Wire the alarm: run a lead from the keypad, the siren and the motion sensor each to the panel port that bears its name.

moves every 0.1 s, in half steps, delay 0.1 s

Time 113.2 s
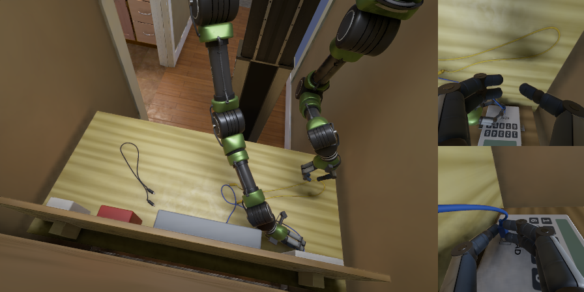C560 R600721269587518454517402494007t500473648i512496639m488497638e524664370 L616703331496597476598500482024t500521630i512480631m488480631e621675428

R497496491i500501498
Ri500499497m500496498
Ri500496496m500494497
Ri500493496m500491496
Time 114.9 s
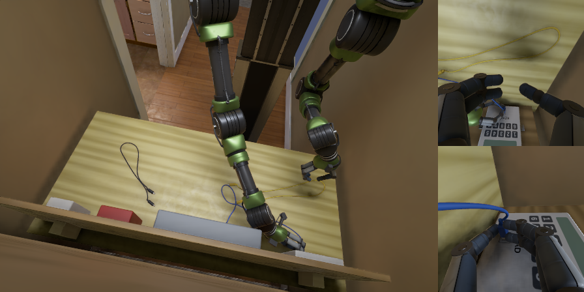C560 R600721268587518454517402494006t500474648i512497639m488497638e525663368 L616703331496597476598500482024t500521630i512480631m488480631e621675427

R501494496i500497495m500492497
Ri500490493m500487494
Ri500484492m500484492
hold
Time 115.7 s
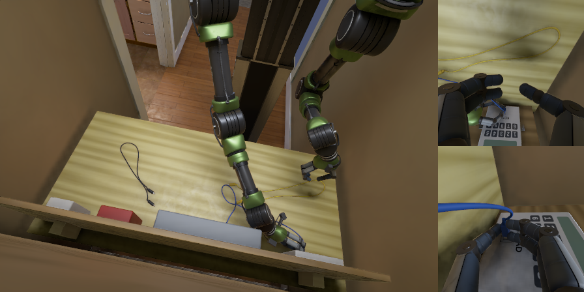C560 R599722268587518454517402493006t500478649i512501640m488500640e525663368 L616703331496597476598500482024t500521630i512480631m488480631e621675428

Ri500484492m500483489
Ri500482488m500483489
Ri500482487m500483488
hold
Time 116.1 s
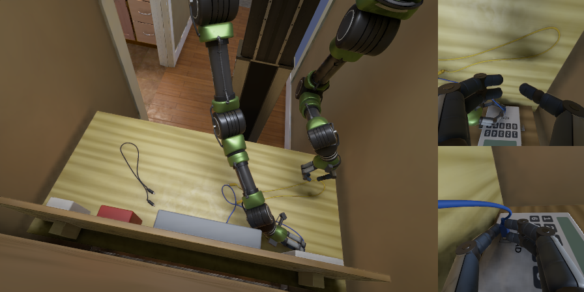C560 R600721268587518454517402494005t500476649i512498640m488498638e525663368 L616703331496597476598500482024t500521630i512480631m488480631e621675428

R499496494
R499496492
R498496486
R495496477
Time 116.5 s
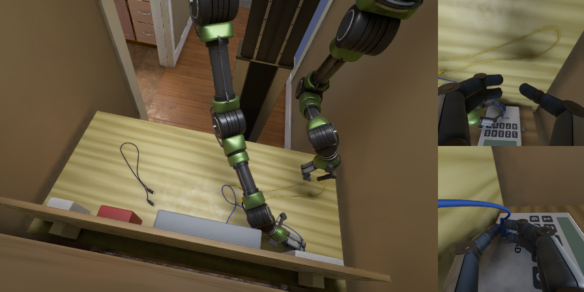C560 R600721268587518454517402494005t500475649i512498640m488498638e525662367 L616703331496597476598500482024t500521630i512480631m488480631e621675427

R494496471i500498498m500498500
R495496467i500498496m500497499
R495496467498502498500i500496495m500495499
R498494473i500493493m500492498
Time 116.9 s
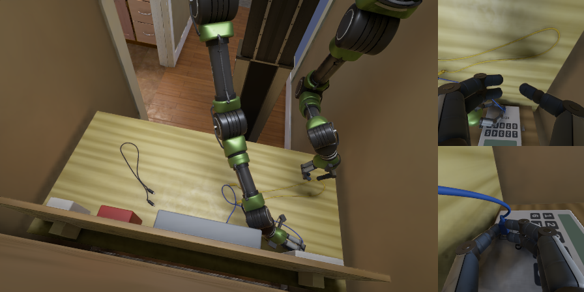C560 R599722267587519455517402493006t500477649i512500639m488500638e525660365 L616703332496597476598500482024t500521630i512480631m488480631e621675428

R498492473i500489492m500488497
Ri500485492m500487497
hold
hold
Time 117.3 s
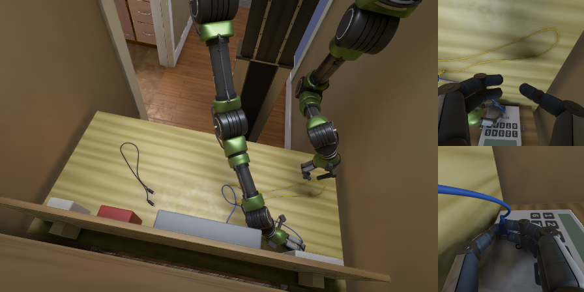C560 R599722267587518455517402493006t500476649i512499638m488499639e526659363 L616702332496597476598500482024t500521630i512480631m488480631e621675428

Ri500496499m500496498
Ri500494499m500494497
R500494476i500492497m500492495
R502492488i500489495m500488495
R504492501i500486493m500485494
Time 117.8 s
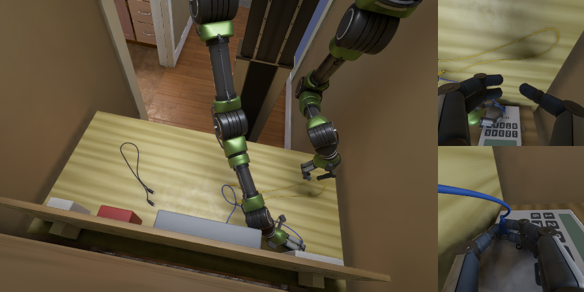C560 R599722267587518455517402493006t500477649i512499639m488500638e526659363 L616703332496597476598500482024t500521630i512480631m488480631e621675428

R504492503i500484490m500486494
R504494503
hold
hold
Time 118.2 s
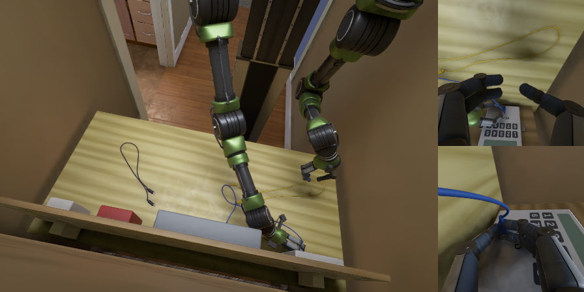C560 R599721267587518454517402493006t500475649i512497639m488498639e525662366 L616703331496597476598500482024t500521630i512480631m488480631e621675427

hold
hold
Rt500502499i500509507m500509507
Rt500479498i500522509m500522509
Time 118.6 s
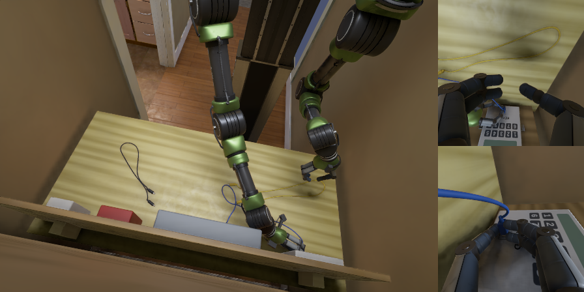C560 R599721267587518454517402493006t500475649i512497639m488497639e525662366 L616703331496597476598500482024t500521630i512480631m488480631e621675427

Rt500480498i500522509
Rt500479497i500521506m500523507
Rt500489498i500506501m500523505
Rt500497500i500497499m500523504
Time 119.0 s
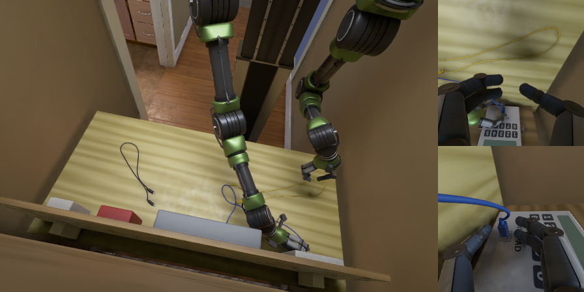C560 R600721267587518454517402494043t500456648i512518648m488514646e525662366 L616703331496597476598500482024t500521630i512480631m488480631e621675428

Rt500501501i500493498
Rt500503501m500509502
Ri500497499m500501501
hold
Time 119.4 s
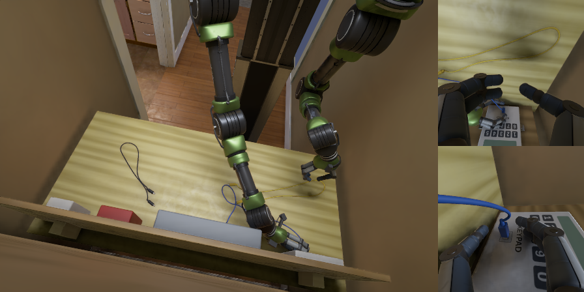C560 R600722268587518454517402494052t500453648i512515647m488528649e525662367 L616703331496597476598500482024t500521630i512480631m488480631e621675428

hold
hold
R500498498501500504500
R502498500501500508500
R504498501502500512500
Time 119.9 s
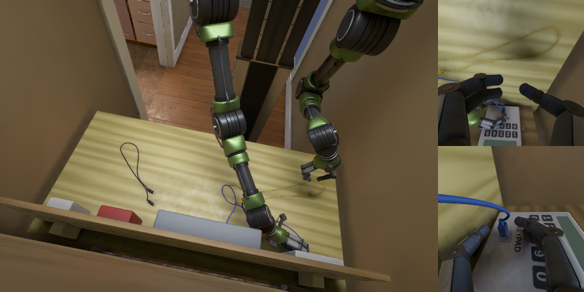C560 R600721268587517454517402494049t500454648i512514647m488527649e525662367 L616703331496597476598500482024t500521630i512480631m488480631e621675427

R504500503502498512500
R504500503502498510500m500502501
Rm500503501
hold
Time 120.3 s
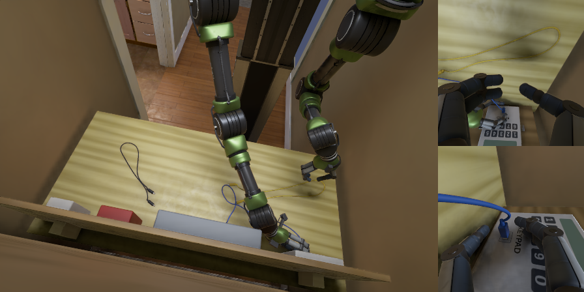C560 R600722267586523455523403494050t500454648i512514647m488528650e526662367 L616703331496597476598500482024t500521630i512480631m488480631e621675428

Rm500503501
hold
Rm500503500
Rt500501498i500490498m500510497
Rt500520498i500482492m500507497
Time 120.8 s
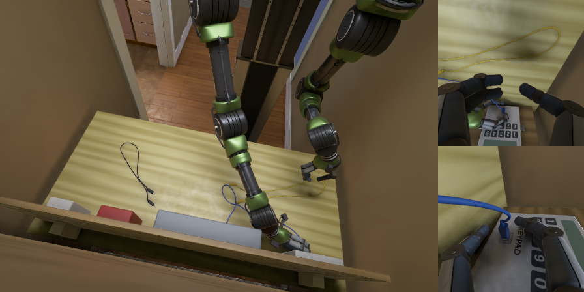C560 R600722268586525456524403493051t500454648i512514647m488530651e526662367 L616703331496597476598500482024t500521630i512480631m488480631e621675428

Rt500526499i500484492m500490497
Rt500523500i500490493m500478496
Rt500519499i500493494m500477495
Rt500522497i500490492m500478493
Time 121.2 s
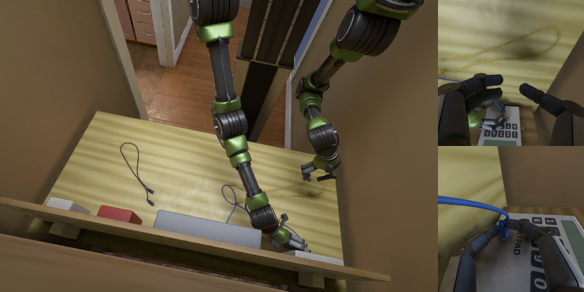C560 R600722268586525456524403493021t500474647i512500641m488526648e526662367 L616703331496597476598500482024t500521630i512480631m488480631e621675428

Rt500523495i500487490m500481493
Ri500482488m500484494
Ri500481487
Rm500488494
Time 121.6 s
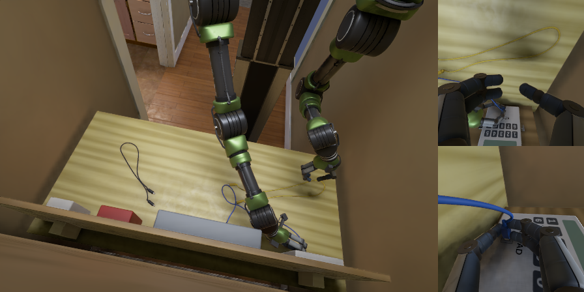C560 R600722268586525456525403493007t500480649i512503640m488504641e526662367 L616703331496597476598500482024t500521630i512480631m488480631e621675428

Rm500483491
hold
Ri500493497m500493496
Ri500489495m500489493
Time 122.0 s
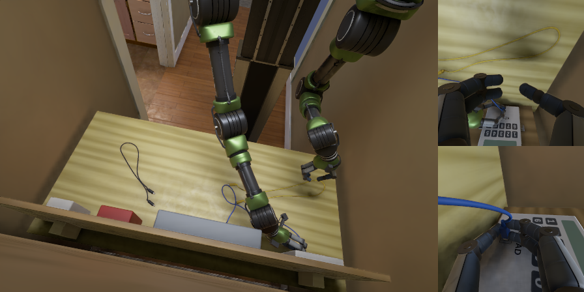C560 R600722268586525456525403493006t500478649i512501640m488501641e526662367 L616703331496597476598500482024t500521630i512480631m488480631e621675428

Ri500485492m500486489
Ri500483490m500483488
R498496500i500482488m500481487
R498498498i500481487m500482487
R497498493
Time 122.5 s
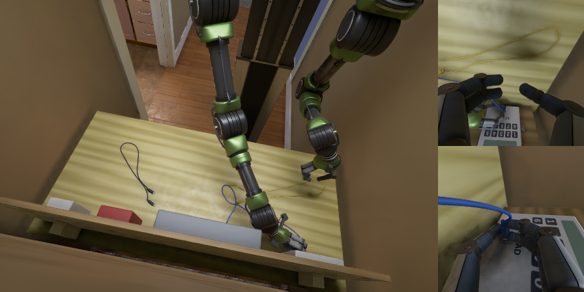C560 R600722268586525456525403493005t500478649i512500640m488500640e526662367 L616703331496597476598500482024t500521630i512480631m488480631e621675428

R496498489
R495498481
R494498475
R492498470i500495496m500495497
